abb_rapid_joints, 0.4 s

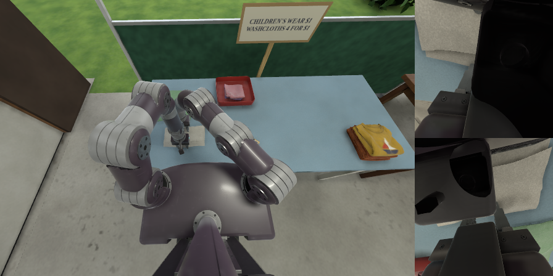R joints -40 80 -8 71 3 39 -142, 443 135 28, -4 0 -100, 0 100 0, 41. L joints -11 25 67 85 0 5 11, 331 136 21, -2 0 -100, -1 -100 0, 41. Torso joints 741. Base. Camera 2 -1 836, 42 -1 -91, -3 -100 0
T_ROB_R: MoveAbsJ [-39.5,80.3,-8.4,71.4,2.5,38.6,-142.3], vmax, fine, tool0;
T_ROB_R: g_MoveTo 41.3;
T_ROB_L: MoveAbsJ [-11.1,24.7,66.5,84.5,-0.1,5.4,10.9], vmax, fine, tool0;
T_ROB_L: g_MoveTo 41.3;
Set_torso [741.3];
Set_base [0.0,0.0,0.0];

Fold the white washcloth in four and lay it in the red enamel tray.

T_ROB_R: MoveAbsJ [-39.4,82.7,-8.0,69.3,2.7,37.3,-142.6], vmax, fine, tool0;
T_ROB_L: MoveAbsJ [-11.0,27.3,66.7,82.5,0.2,4.5,10.5], vmax, fine, tool0;
Set_base [0.1,0.0,0.0];
